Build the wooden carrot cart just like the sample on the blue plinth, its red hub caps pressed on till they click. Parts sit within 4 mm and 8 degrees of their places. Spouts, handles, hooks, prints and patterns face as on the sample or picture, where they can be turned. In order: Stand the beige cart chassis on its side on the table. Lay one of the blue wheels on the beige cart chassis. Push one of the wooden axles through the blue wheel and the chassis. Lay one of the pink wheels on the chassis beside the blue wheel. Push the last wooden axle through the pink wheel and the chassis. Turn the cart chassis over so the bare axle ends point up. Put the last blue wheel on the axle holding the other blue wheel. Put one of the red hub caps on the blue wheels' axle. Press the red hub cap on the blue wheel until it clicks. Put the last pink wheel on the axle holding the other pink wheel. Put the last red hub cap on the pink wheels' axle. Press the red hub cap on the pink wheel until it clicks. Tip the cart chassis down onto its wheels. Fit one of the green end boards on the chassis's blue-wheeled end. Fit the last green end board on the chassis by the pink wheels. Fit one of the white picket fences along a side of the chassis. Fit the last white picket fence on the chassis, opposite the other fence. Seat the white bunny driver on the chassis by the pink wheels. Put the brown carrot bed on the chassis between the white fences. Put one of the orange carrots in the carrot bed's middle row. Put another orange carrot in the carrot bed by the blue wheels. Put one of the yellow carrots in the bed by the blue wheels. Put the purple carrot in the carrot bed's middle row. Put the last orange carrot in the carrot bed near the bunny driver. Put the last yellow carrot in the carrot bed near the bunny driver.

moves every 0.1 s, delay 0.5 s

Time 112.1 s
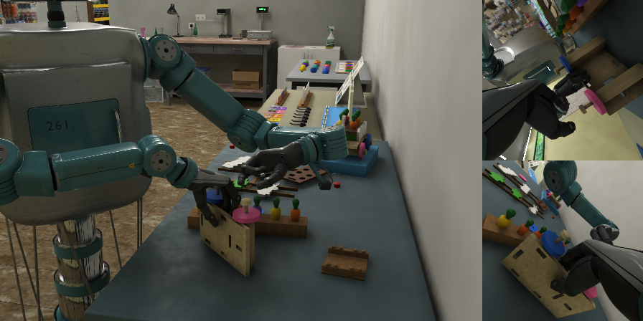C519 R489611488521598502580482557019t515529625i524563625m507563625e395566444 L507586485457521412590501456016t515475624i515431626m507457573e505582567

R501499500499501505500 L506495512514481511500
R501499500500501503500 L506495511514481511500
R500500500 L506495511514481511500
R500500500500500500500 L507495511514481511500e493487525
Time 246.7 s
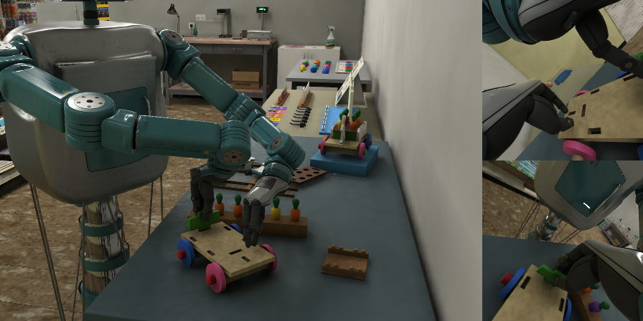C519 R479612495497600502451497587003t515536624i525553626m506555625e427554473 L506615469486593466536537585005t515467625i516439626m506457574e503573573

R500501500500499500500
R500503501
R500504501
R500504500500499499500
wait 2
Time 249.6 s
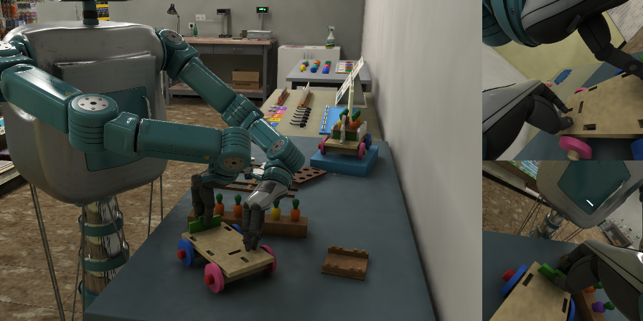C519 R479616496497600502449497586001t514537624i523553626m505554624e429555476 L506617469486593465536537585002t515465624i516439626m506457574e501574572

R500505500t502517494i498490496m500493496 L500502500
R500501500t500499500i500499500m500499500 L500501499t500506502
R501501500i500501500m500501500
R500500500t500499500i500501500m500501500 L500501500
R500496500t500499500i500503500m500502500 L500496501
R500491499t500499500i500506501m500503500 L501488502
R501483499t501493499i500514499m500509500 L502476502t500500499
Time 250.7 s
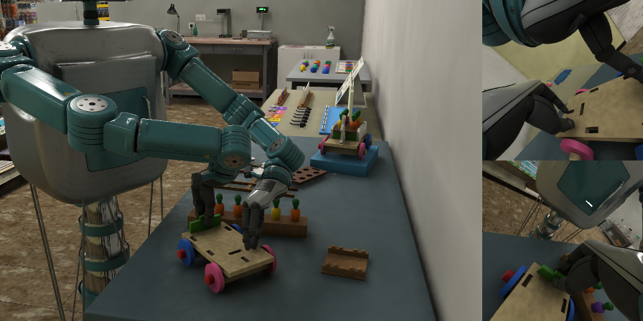C519 R479614496497600501449497586008t514533624i522553627m505557625e428554474 L506615469486593466536537586008t515471626i516439626m506457574e503573573

R500483501m501501500 L491498552504502499500t500517500i500483500
R500493500t500501500 L490500553505502499500t500518500i500483500
L490501553505501498500t500518500i500483500
R500500500 L491501554504501498500t500516500i500485500
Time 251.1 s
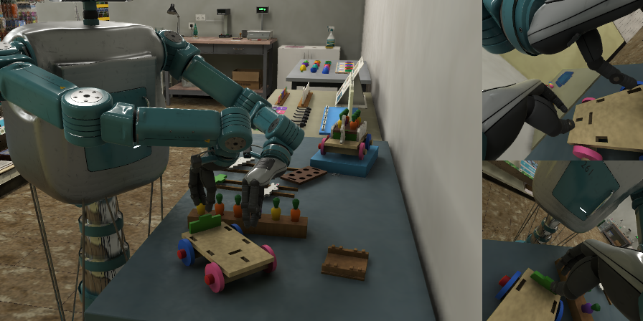C519 R479602495498600501449498586024t515527624i523568626m506565625e427549471 L505604476487594467536535586015t515475625i515432626m506457574e509570582

L491500554504501499500i500490499
L491500553505502499500
L490501553505502499500
L491501553505502498500
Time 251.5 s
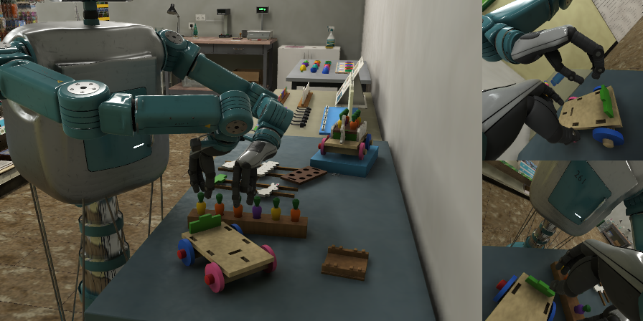C519 R479598496497600502449497586023t515528625i524566626m507566625e427547470 L500603499489596473539529587048t515496625i515410626m506457574e514569603

L491500553504501498500
L491500553504501499500
L491501553505501499500
L491500553505501498500
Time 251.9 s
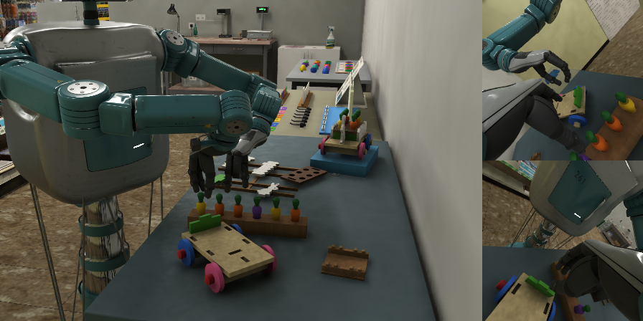C519 R479598496497600502449497586023t515528625i524566626m507566625e427547470 L496603521491597479541523588062t515507625i515403626m506457574e513564623

L491500553504502498500
L491501553504502499500
L491503553505501499500
L491508552505501498500
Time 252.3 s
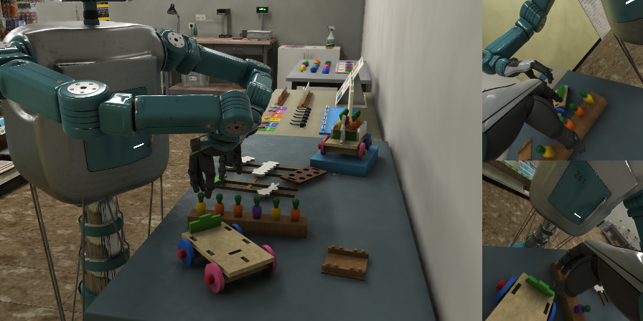C519 R479598496497600502449497586023t515528625i524566626m507566625e427547470 L493603541493598484542518589061t515507625i515404626m506457574e510556638

L491515550504501498500e477460518
L492523547504501499500e482473512
L493528545504501499500e486485508
L493531544504501498500e490490505
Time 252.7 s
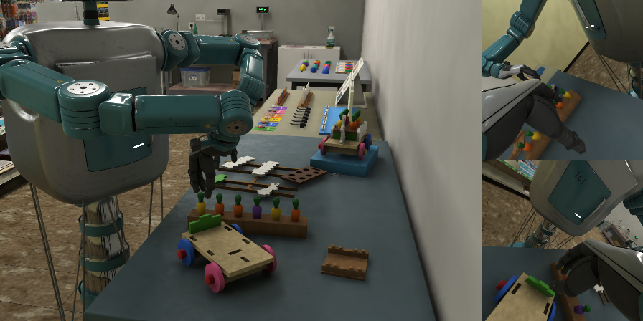C519 R479598496497600502449497586023t515528625i524566626m507566625e427547470 L488604567496599490544510589061t515507625i515404626m506457574e500533658

L493530541503502498500
L495522531503501499500
L497513519502501499500
L499506509
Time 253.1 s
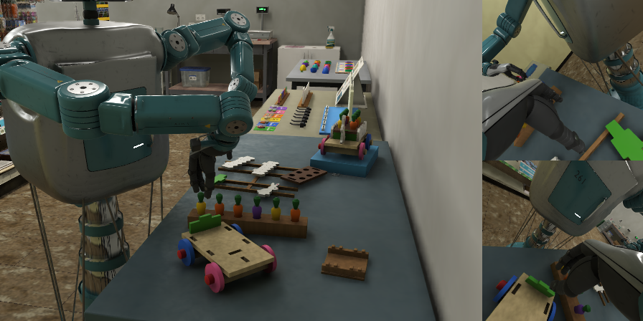C519 R479598496497600502449497586023t515528625i524566626m507566625e427547470 L484612587498600496545504589061t515507625i515404626m506457574e492520664

hold
hold
hold
hold
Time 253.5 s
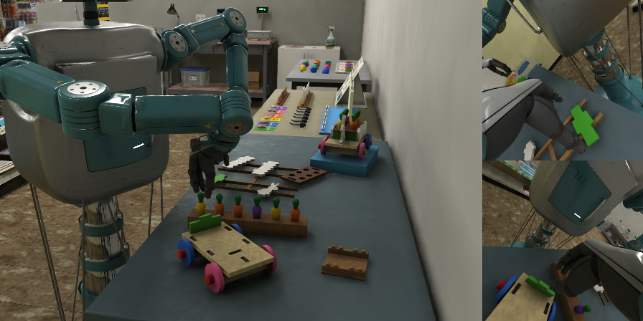C519 R479598496497600502449497586023t515528625i524566626m507566625e427547470 L482621600500600499546501589061t515507625i515404626m506457574e490519665

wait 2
L500507500
L500514500
L500518500
L500518500
L500513500
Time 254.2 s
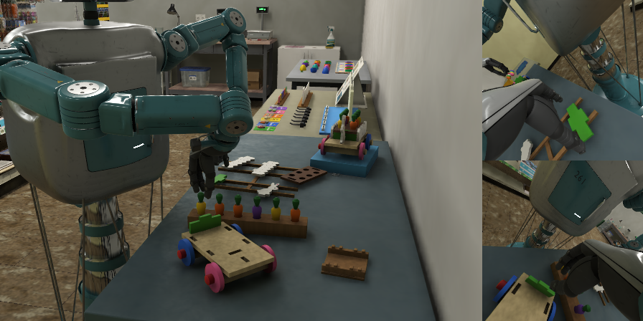C519 R479598496497600502449497586023t515528625i524566626m507566625e427547470 L482622601501600500547500588061t515507625i515404626m506457574e489519665

L500508500
hold
hold
hold
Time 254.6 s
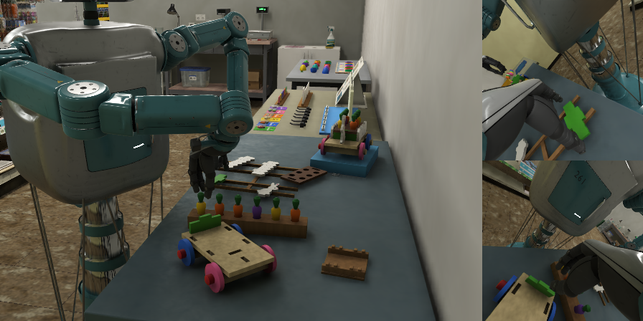C519 R479598496497600502449497586023t515528625i524566626m507566625e427547470 L482627601501600500547500588061t515507625i515404626m506457574e492523664

Lt500497500i500499499
Li500499499
Lt500497500i500498499
Lt500497499
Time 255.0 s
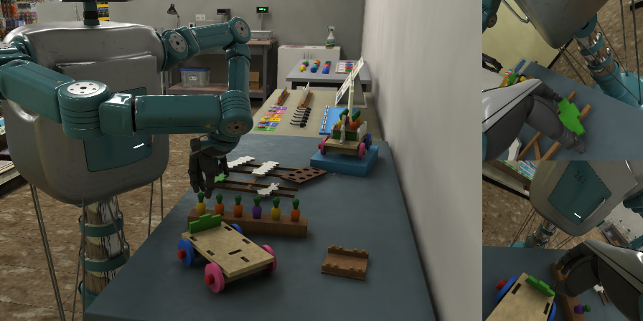C519 R479598496497600502449497586023t515528625i524566626m507566625e427547470 L482631601501600500547500588061t515507625i515404626m506457574e493526663

Li500496498
Lt500499500i500495499
Lt500497501i500496499m500500499
Lt500491501i500503500m500500497
Lt500487501i500509502
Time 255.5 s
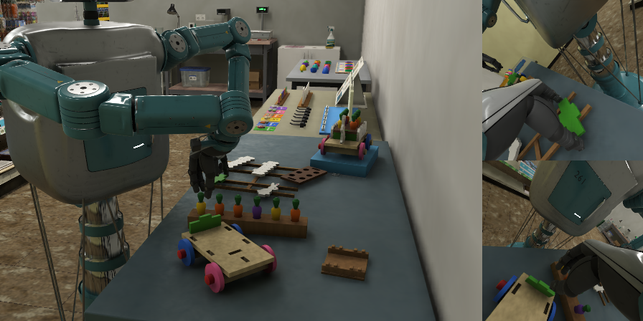C519 R479598496497600502449497586023t515528625i524566626m507566625e427547470 L482631601501600500547500588056t515502625i515407627m506457574e493526663

Lt500503500i500496499m500500501
Lt501500500i500500499
Lt500495500i500506501m500500499
Lt500489500i500510501m500500497
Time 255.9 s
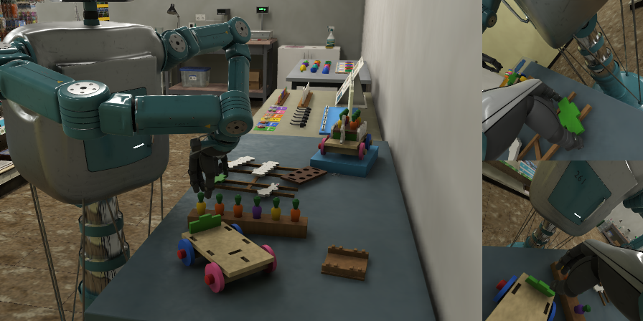C519 R479598496497600502449497586023t515528625i524566626m507566625e427547470 L482631601501600500547500588053t515499625i515405627m506457573e493526664

Lm500500497
Lt500490500i500509501m500500497
Li500509501m500500497
Lm500500497
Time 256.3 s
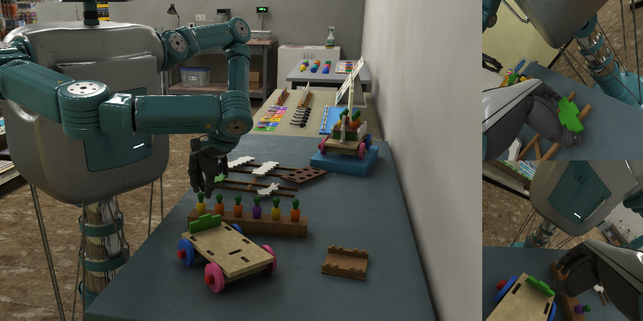C519 R479598496497600502449497586023t515528625i524566626m507566625e427547470 L482631601501600500547500588051t516497625i515405626m506457573e493526664

Li501510501m500500497
hold
R500500500500501500500t500499500i500501500m500501501 L500499500m500500497
R503498501501506499500 L500493500
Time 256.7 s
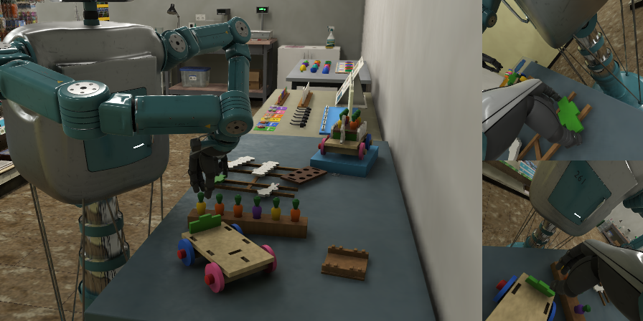C519 R479598496497600502449497586023t515528625i524566626m507566625e427547470 L482631601501600500547500588050t515496625i515406626m506456569e493526664

R506496503503511499500 L501487497500499501500
R509493504505517498500 L505481486501496506500t501489500i500509501m500499498
R511492505506523497500 L511478474501494511500
R512491506506525497500e483504483 L515480463501492514500
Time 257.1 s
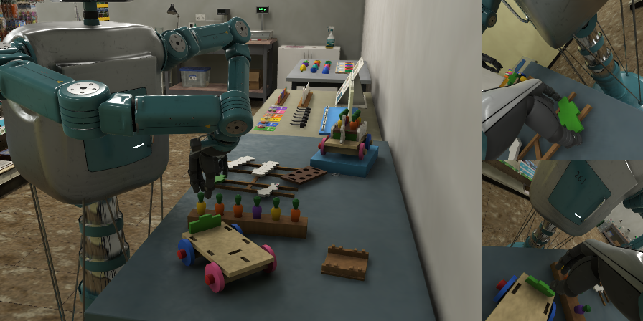C519 R479598496497600502450497586023t515528625i524566626m507566625e427547470 L482631601501600500547500588050t515496625i515406626m506456565e493526664

R512490506506525498500e483503484 L518484456502490516500
R512490507507525498500e483506485 L519486454502489518500
R512491507507525497500e481508485 L519486454501489518500
R512491506507525497500e481506485 L518486454501489517500
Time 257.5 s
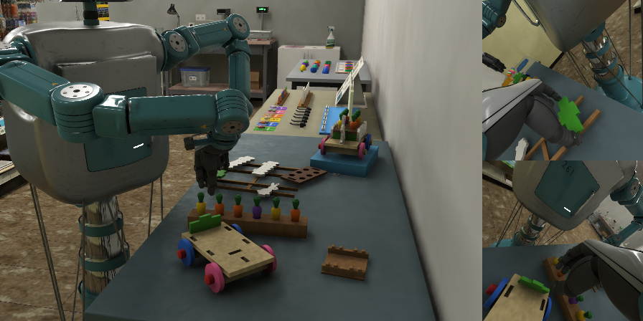C519 R482596497500600507467494594025t515527625i524567626m507567626e425548468 L483625597495600500544502590050t515496625i515406626m506456563e493523664

R512491506507525497500 L518486454502489517500
R512492507506525497500 L519486454502489517500
R512491507506525497500 L519486454501489517500
R511491507506525497500 L518487455501489517500
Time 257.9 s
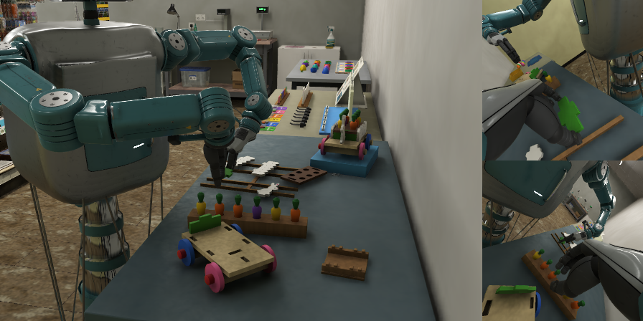C519 R488592500507599514503486599025t515527625i524567626m507567626e419550461 L490618579471596500529509595050t515496625i515406626m506455563e499533660

R511491507506525497500 L518487455501489518500
R512491507506525497500 L518487455502488518500
R513491507507525497500 L518487455502488517500e510515466
R512491508507525497500 L517487455501489516500e509512465
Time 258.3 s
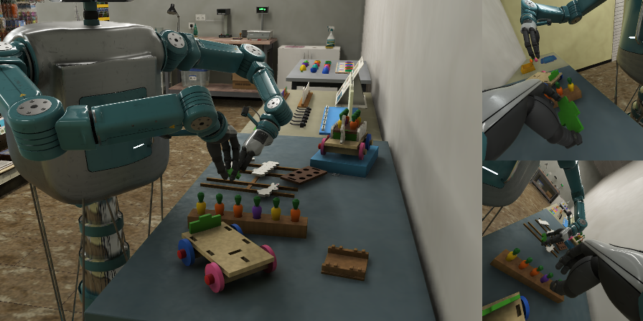C519 R494587504519597518541475588025t515527625i524567626m507567626e410552454 L498610557446584495509512599050t516496625i515406626m506455563e508549646

R512492508507525497500 L517488455501489517500e507512464
R514499509507524497500 L517488455502489517500
R517506509506523498500 L516488458502489516500
R515510506504515498500 L512491468501492512500
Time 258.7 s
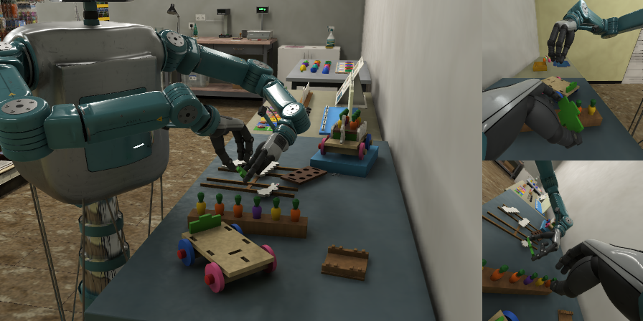C519 R499584506528594517566468568025t515527625i524567626m507567626e406551452 L505605540429569488492509599050t516496625i515406626m506455563e512557636

R510511503502507499500 L507495481500495507500
R504508501 L503498492500497503500
hold
hold
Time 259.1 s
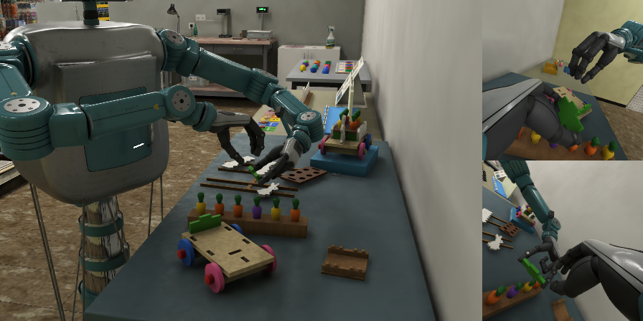C519 R505582510537592515583460539025t515527625i524567626m507567626e406551452 L511599521417550477475503597050t516496625i515406626m506455563e515562620

hold
L500500500
hold
hold
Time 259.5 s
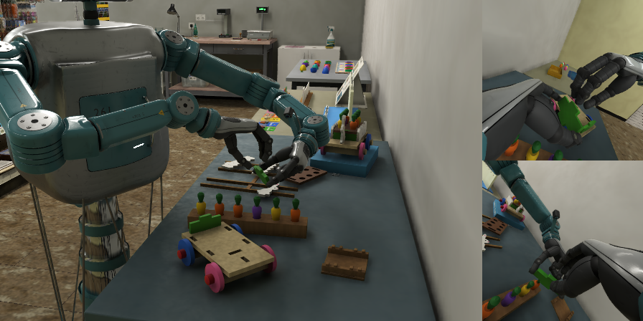C519 R508586511540591514586458529025t515527625i524567626m507567626e409558456 L514596514414542472468500595050t516496625i515406626m506455563e515564612

R502504500
R503508500
R505513501
R506515502
R506512502
R504508501500500501500
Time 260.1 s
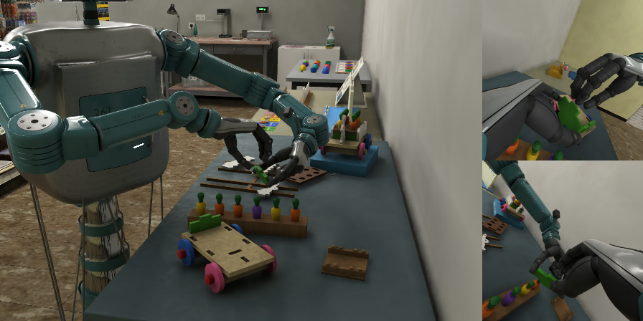C519 R508586511540591514586458529025t515527625i524567626m507567626e409559456 L514596514414542471468500595050t516496625i515406626m506455563e515564612

hold
hold
hold
Rt500506500i500493500m500494500
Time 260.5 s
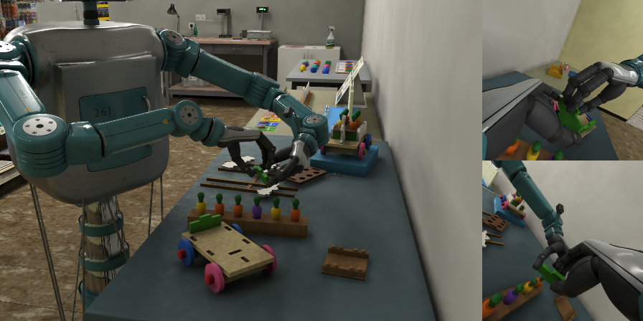C519 R511592512540591514586458529025t515527625i524567626m507567626e410562459 L514596514414542471468500595050t515496625i515406626m506455563e515564612

R500500500
Rt500506499i500493499m500494499
Rt500505499i500493499m500494499
Rt500504500i500494500m500494500
Ri500495500m500495500
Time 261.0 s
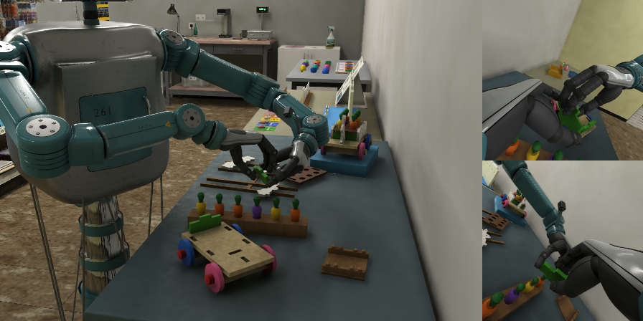C519 R511593512539591514586459529022t515528625i524565626m507565626e411562459 L514596514414542471468500595050t516496625i515406626m506455563e515564612

Ri500500499m500495500
Rt500504499i499497499m500498499
Rt501509497i499495499m499497498
Rt501513495i499493498m499495497
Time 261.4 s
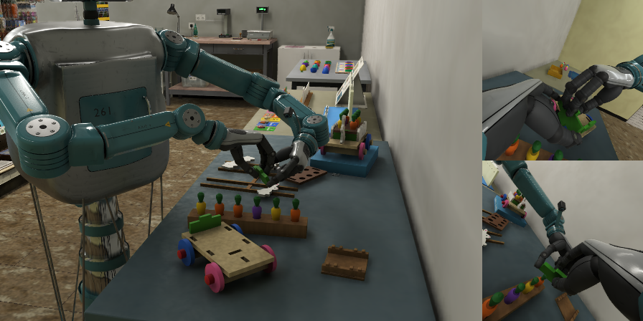C519 R511593512539591514586459529007t515535624i524557626m507557625e411562459 L514597514414542471468500595050t515496625i515406626m506455563e515564612

hold
Rt501512496i498492497m500493497
hold
hold
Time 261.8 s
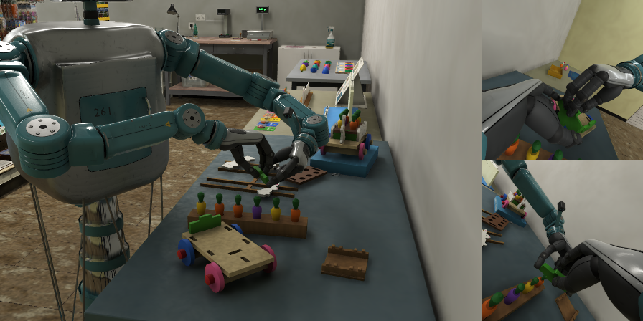C519 R511593512539591514586459529004t515536624i524555626m507556626e411562459 L514597514414542471468500595050t515496625i515406626m506455563e515564612

Lt500495500i500505500
Lt500500499i500501500
Lt500501500i500499500
Lt500501500i500498500
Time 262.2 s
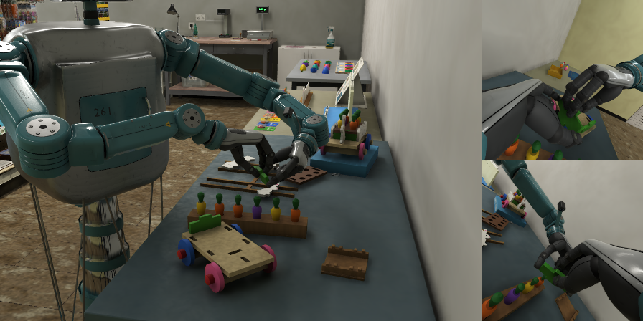C519 R511593512539591514586459529003t515537624i524555626m507555625e411562459 L514597514414542471468500595050t515496625i515406626m506455563e515564612

Lt500502501i500498501
Lt500502500i500498500
Lt500509500i500494499m500501504
Lt500509500i500495499m500502507
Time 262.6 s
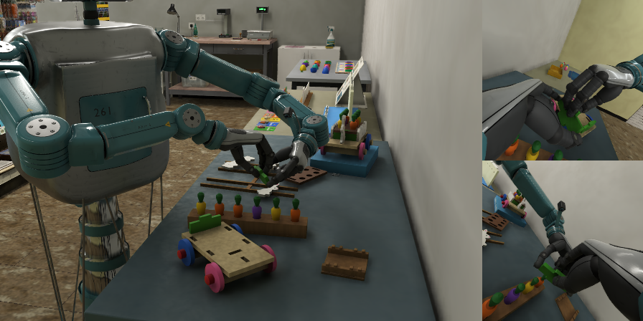C519 R511593512539591514586459529003t515537624i524555626m507555625e411562459 L514597514414542471468500595052t515498624i515405626m506455563e515564612

Li500498499m500501509
hold
Lt500501500i500499500m500499504
Lt500501500
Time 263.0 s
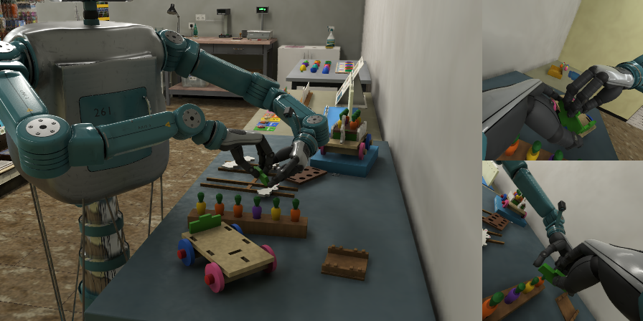C519 R511593512539591514586459529003t515536624i524554626m507555625e411562459 L514596514414542471468500595059t515502625i515401626m506456563e515564612

R497501499500501500500 L504498501m500500502
R491504496500502500500 L511495504m500500501
R487508489501507502500e487507495 L516492505
R486511479502516505500 L518491505
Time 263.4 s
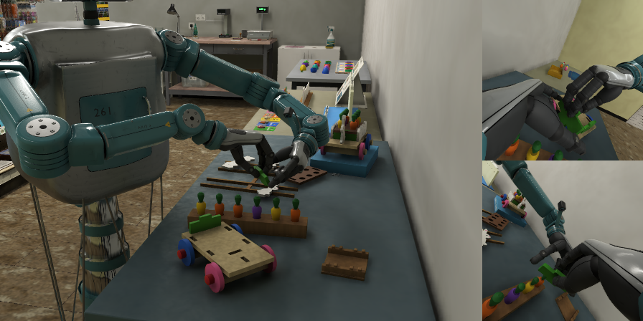C519 R511593512539591514586459529003t515536624i524554626m507555625e411562459 L514596514414542471468500595066t515508624i515398625m506457572e515564612

R488511473503523508500 L514493504
R491510471503526509500
R494509471503527509500 L501499501
R494509471503527509500
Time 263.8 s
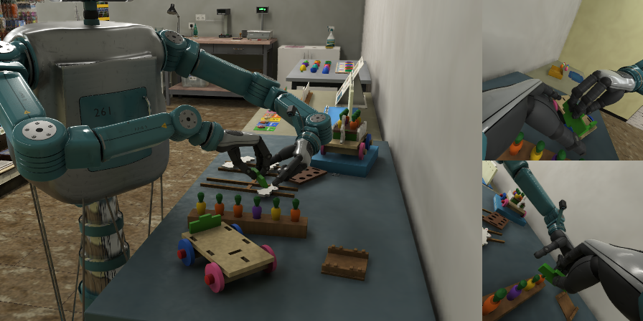C519 R509594511539591513587459527003t515536624i524554626m507555625e409563458 L517595515414542471468500595067t515509624i515397625m506457574e516564612

R494509471503526510500e506501504
R494509471503526510500e508499504
R494509470503527509500e509499506
R494509470503527509500
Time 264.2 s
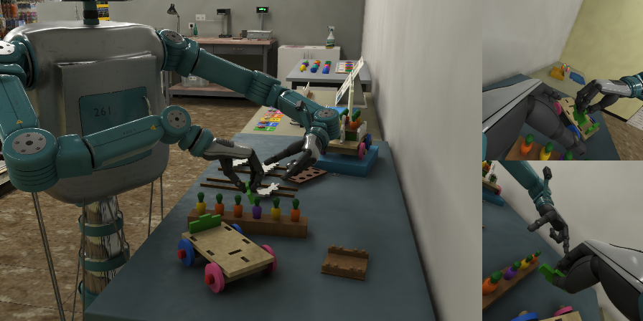C519 R504598499531595505595469495003t515536624i524554626m507555625e404568458 L522593516414542471468500595067t515509624i515397625m506457574e516562611

R494509470503526509500
R495509470503526509500
R495511473502524509500
R496514479501519507500
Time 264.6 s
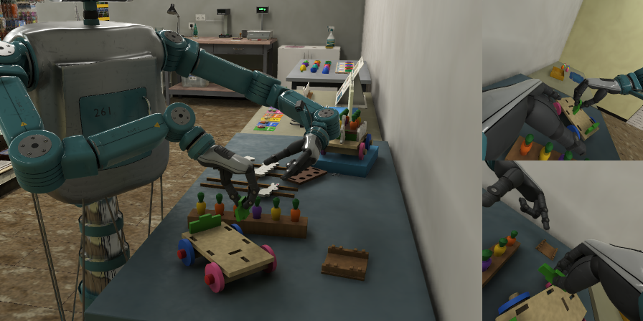C519 R501603485517598500587485453003t515536624i524554626m507555625e407570461 L522593516414542471468500595067t515509624i515397625m506457574e516562611

R497514487501512504500
R499511494
R500506499
hold
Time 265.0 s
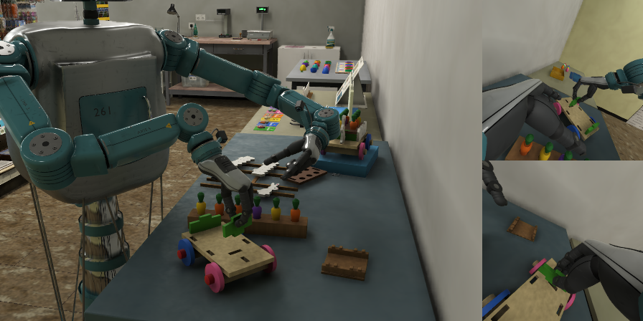C519 R498607472504600500564498423003t515536624i524554626m507555625e412569465 L522593516414542471468500595067t515509624i515397625m506457574e516562611

hold
hold
hold
hold
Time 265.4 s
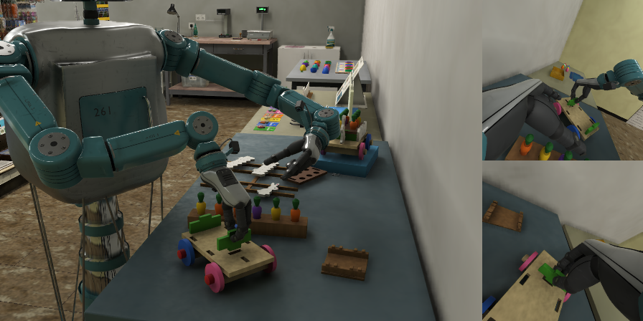C519 R497612469500600501556501417003t515536624i524554626m507555625e413570467 L522593516414542471468500595067t515509624i515397625m506457574e516562611

hold
hold
R501502500500501500500
R501504500500502500500
R501505500500502499500
R500505500
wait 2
